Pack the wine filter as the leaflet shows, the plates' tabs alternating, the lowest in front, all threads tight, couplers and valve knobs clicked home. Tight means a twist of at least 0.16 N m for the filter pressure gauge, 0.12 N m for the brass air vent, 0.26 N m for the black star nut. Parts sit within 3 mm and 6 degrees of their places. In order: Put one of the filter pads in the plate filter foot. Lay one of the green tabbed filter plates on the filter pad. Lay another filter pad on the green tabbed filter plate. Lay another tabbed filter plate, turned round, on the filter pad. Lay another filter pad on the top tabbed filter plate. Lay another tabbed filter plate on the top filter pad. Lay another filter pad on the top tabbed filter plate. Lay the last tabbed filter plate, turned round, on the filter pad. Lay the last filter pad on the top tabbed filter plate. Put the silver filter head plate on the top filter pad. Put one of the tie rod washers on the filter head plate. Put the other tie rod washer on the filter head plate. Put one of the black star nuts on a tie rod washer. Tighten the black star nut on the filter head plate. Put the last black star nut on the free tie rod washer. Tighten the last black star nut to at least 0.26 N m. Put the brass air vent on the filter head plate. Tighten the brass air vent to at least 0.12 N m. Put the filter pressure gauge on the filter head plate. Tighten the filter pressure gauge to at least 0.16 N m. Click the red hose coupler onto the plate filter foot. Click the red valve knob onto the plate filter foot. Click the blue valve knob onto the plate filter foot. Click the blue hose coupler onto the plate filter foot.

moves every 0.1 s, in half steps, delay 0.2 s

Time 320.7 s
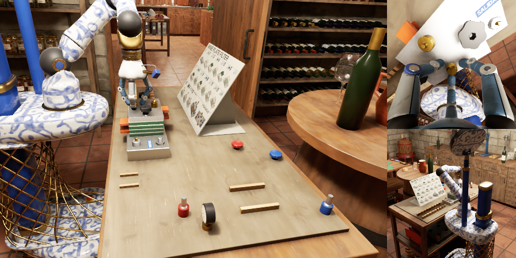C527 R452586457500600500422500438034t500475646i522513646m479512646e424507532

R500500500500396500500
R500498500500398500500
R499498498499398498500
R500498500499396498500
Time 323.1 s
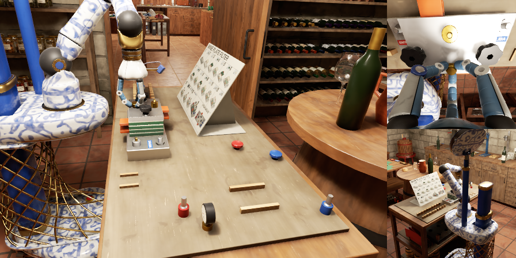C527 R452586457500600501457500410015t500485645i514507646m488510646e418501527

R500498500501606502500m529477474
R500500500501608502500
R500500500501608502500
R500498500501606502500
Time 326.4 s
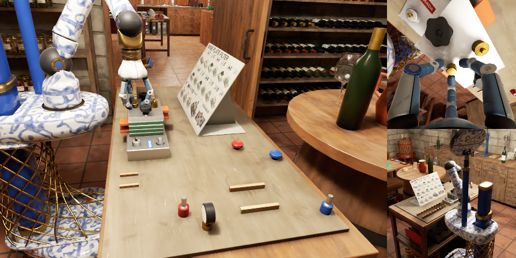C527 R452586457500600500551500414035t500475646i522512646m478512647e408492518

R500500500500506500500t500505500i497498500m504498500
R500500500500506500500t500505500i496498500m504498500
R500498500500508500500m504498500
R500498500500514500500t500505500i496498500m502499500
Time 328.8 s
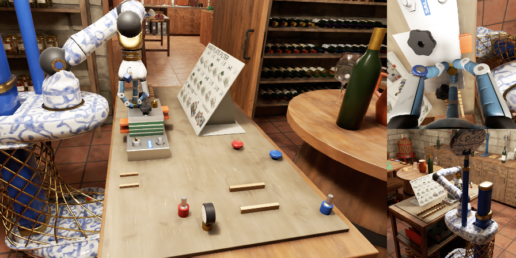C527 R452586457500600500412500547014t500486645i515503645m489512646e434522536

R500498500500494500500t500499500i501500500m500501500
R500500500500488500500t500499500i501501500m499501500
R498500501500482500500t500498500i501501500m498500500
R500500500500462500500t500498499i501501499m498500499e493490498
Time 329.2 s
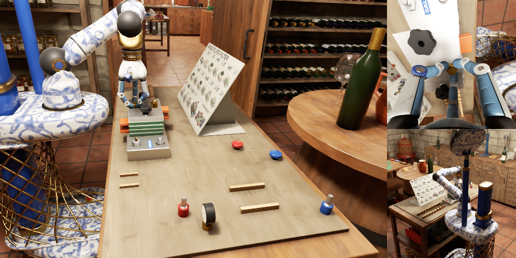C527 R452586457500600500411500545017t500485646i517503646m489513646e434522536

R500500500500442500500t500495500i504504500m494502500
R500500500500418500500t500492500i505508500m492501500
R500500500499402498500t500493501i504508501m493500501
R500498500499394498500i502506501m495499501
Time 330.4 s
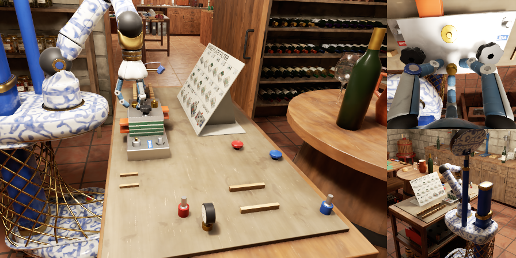C527 R452586457499600500473500404035t500475646i522512646m478513647e417500526

R500498500500400500500
R500498500500438500500
R500498500500476500500
hold
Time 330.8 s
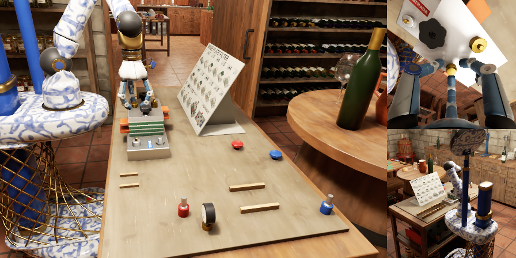C527 R451586457500600500547500412035t500475646i522512646m478513646e409492519

R500500500
hold
hold
R500500500500502500500t500505500i496498500m504498500
R500500500500504500500
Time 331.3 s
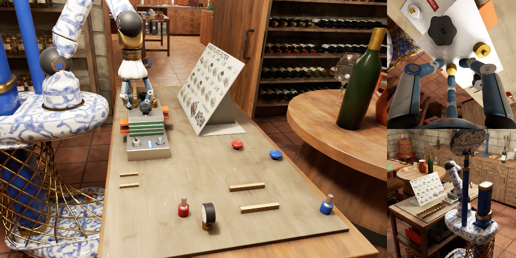C527 R452586457500600500557500417035t500475646i522512646m478513646e408492518

R500500500500506500500m504498500
R500500500500506500500t500505500i496498500m504498500
R500500500500508500500i496498500m504498500
R500498500500514500500t500505500i496498500m504498500
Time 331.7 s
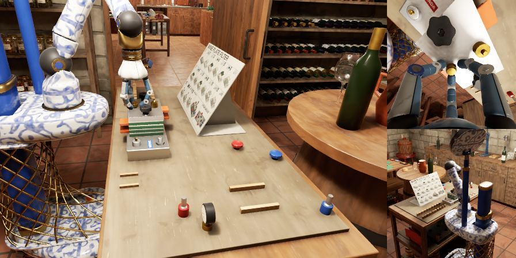C527 R452586457500600500554500416027t500479646i519511646m481511647e408492518

R500498500500528500500t500502500i496498500m504497500
R500500500500544500500t500499500i496498500m500499500
R500500500500572500500t500506497i493496496m507495496
R500500500501592502500t500518491i480489487m521487486
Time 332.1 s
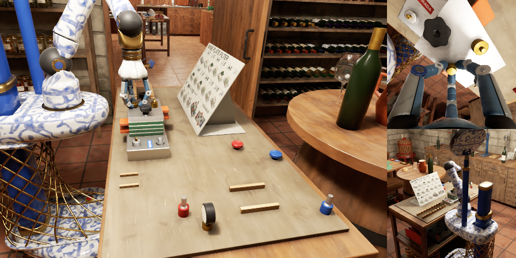C527 R452586457500600500544500410020t500483647i516509647m484510647e409493519

R500500500501576502500t500527484i469483475m531481475
R500500500500548500500t500528482i467483473m532477472
R500500500499532498500t500528482i466485474m529476473
R500498500500528500500t500525485i469488478m525475477
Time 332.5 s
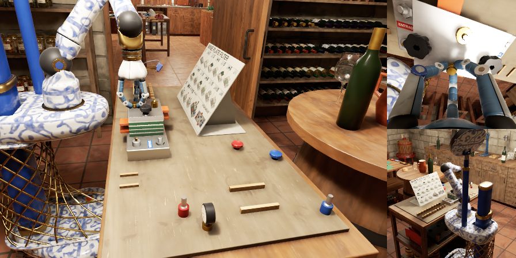C527 R451586457499600500492500400016t500484646i515505646m488512646e415498525

R500498500500528500500t500520489i474493484m519475483
R498498501500528500500t500523486i471492481m521472479
R498498501500528500500t500522487i472494482m520472480
R500498500500528500500t500520489i473496484m519473482
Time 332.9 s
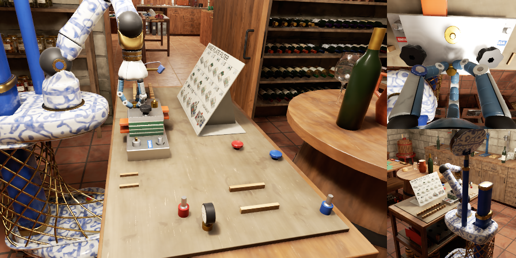C527 R452587457500600500470500405015t500485645i514503645m490514645e418500527

R500498500500528500500t500523487i469496481m521471479
R498498501500528500500t500525484i466495477m524469474
R497498500500522500500t501526483i465495476m525468472
R497498500500514500500t501526483i465496476m525467472
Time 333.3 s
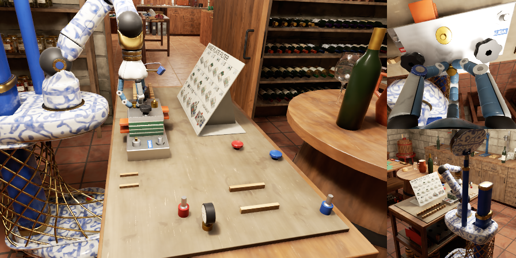C527 R452586457500600500451500413014t500486645i514501645m490514645e420503529

R500500500500498500500t501526483m524466472
Rt501526483i464498477m523466473
hold
Rt501526483i464499477m522465472
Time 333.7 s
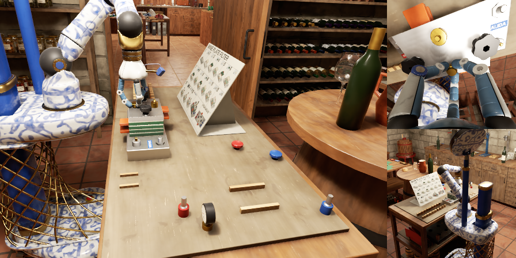C527 R452587457500600500444500417014t500486645i514501644m490514645e421504530

hold
Rt501520488i471498483m520471479
Rt500507497i490498496m508491496
Rt500499500i501500500m500500501
Rt500499500i501501500m499500500
R500500500t500498500i501502500m498500500
Rm497500499
Rt500494500i504505500m494500500
Rt500491500i508509501m489501500
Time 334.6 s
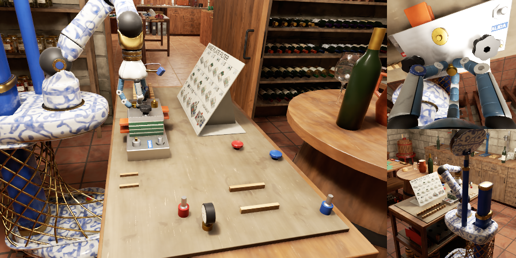C527 R452586457500600500445500416019t500483646i517502645m489516646e420504529

Rt500492501i507511501m490499501
Rt500495501i504508501
R500496500m497498501
R500482500
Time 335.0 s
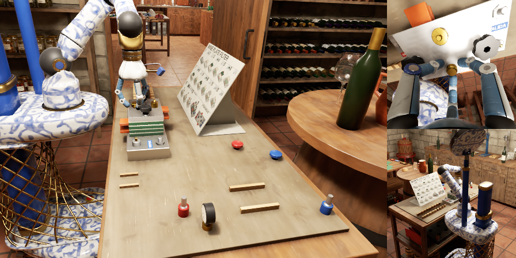C527 R452587457500600500445500417035t500475646i523511646m479515646e420504529

R502466499t500499500
R514456495
R530454487
R543446478
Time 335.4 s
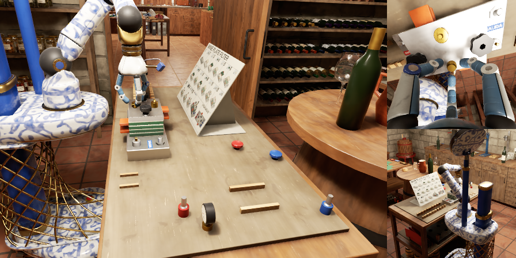C527 R452582457500600500445500417037t500473647i523513646m477514647e419503530

R548440474
R542448479
R531464485
R516480491
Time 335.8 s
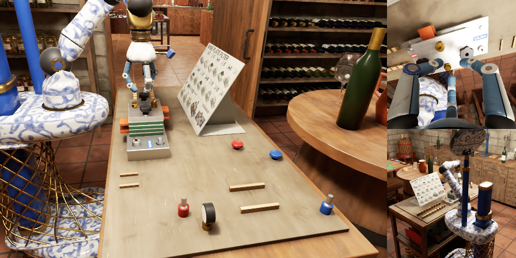C527 R461570453500600500445500417038t500473647i523513646m477514647e422503525

hold
hold
hold
hold
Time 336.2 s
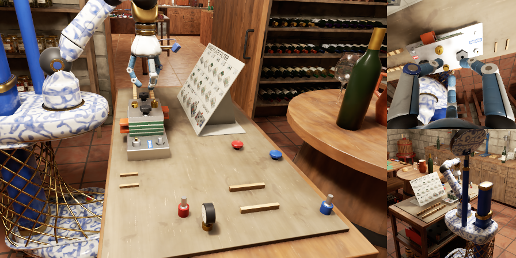C527 R464567451500600500445500417038t500473647i523513646m477514647e423503522

B500496500
B500489500
B500481500
B500473500
B500466501
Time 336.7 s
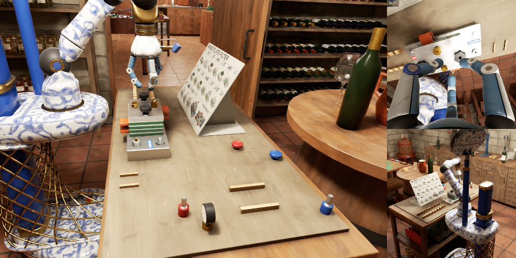C527 R465567448500600500445500417038t500473647i523513646m477514647e424503520

B500460501
B500454500
B500448500
B500444501
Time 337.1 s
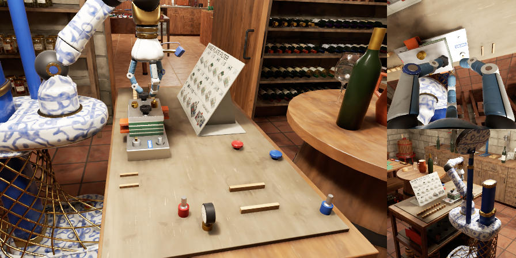C527 R468567434500600500445500416038t500473647i523513646m477514647e426503507

B500442501
B500441500
B500440500
B500441501
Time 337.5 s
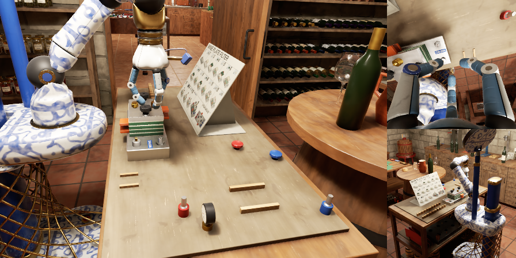C527 R473567412500600500445500416038t500473647i523513646m477514647e432503485

B500442501
B500445501
B500449500
B500455500
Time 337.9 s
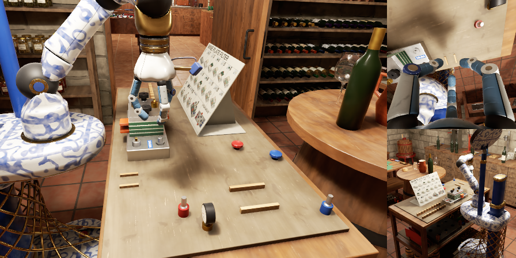C527 R479567388500600500445500416038t500473647i523513646m477514647e437503461

B500461500
B500468501
B500475500
B500483500
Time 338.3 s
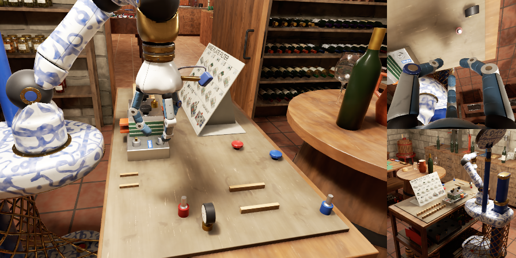C527 R483567370500600500445500416038t500473647i523513646m477514647e441503442

B500491500
hold
hold
hold
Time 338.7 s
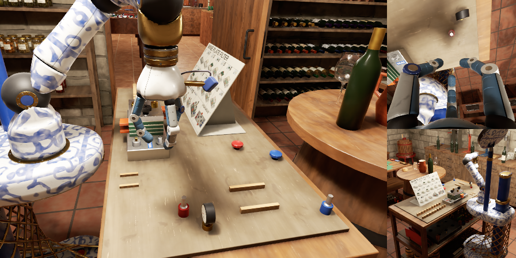C527 R484567364500600500445500416038t500473647i523513646m477514647e443503435

hold
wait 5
R501494502499496498500
R504482505498488497500
R504466509495478494500
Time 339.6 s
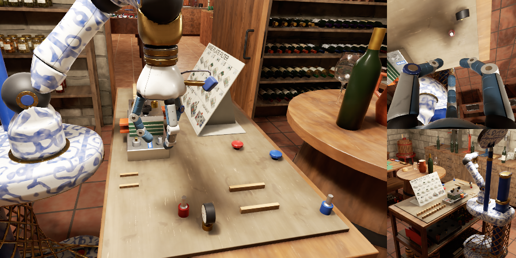C527 R484567365500600500446500416038t500473647i523513646m477514647e443503435

R506450515491466492500e469480515
R507436520490454490500e460476520
R505422521486442488500e447470516
R501410522485432486500e434464512
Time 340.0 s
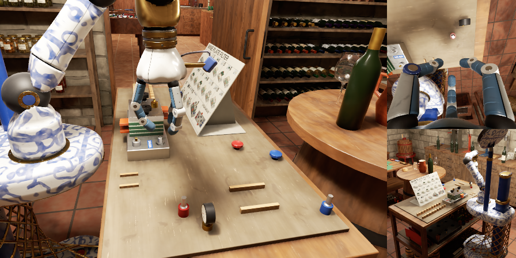C527 R486559367505600496463498407038t500473647i523513646m477514647e439500437

R495402521481424484500e423462507
R490400517480420483500e416460497
R484402509478414484500e414460484
R478410501475410486500e412462468
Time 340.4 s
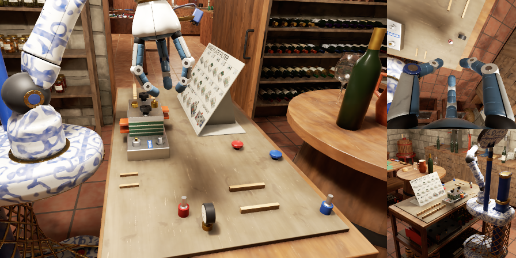C527 R486539371520597490512487402038t500473647i523513646m477514647e425493440

R476420488473406487500e414464451
R478436474473404490500e424470434
R483458460471404491500e435476419
R492482449471404494500e449484408
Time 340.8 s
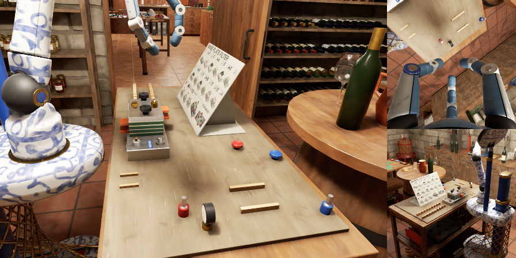C527 R482521371536593491566467433038t500473647i523513646m477514647e407485434

R506508441472406496500e471492397
R521534435473410497500
R534560438476412501500e516510397
R544580445475414503500e537518405
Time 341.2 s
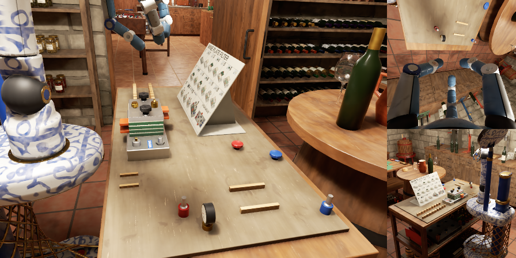C527 R482519360543590500590457497038t500473647i523513646m477514647e396481415

R555600457473414507500e557524418
R559612469473416510500e567530433
R559618482475416513500e578534447
R557618493476420515500e583538464
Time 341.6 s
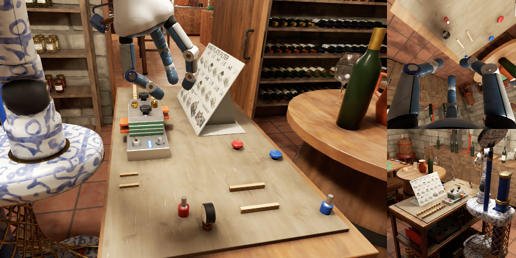C527 R491537349536593510574466558038t500473647i523513646m477514647e404485394

R554616502476424515500e583538478
R547608510477428517500e578538492
R540596513479432515500e573536501
R532584513483440515500e564532510
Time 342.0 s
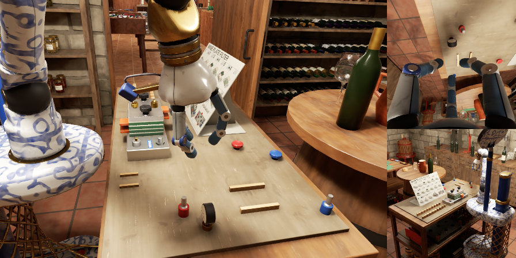C527 R503562348518598510531484594038t500473647i523513646m477514647e421493385

R525570514485450513500e555528514
R520556513488460511500e543522515
R514540512492470509500e532518513
R508524507494480505500e520512510
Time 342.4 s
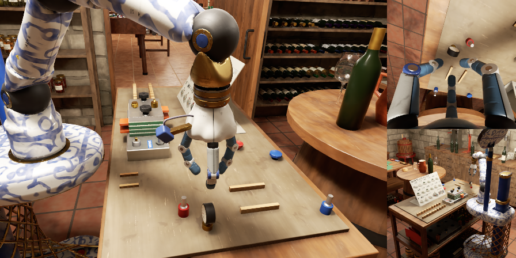C527 R509579351504600504491497600038t500473647i523513646m477514647e435500386

R505512504495488504500e509506506
R501504502e502500503
R500500500500500500500
hold
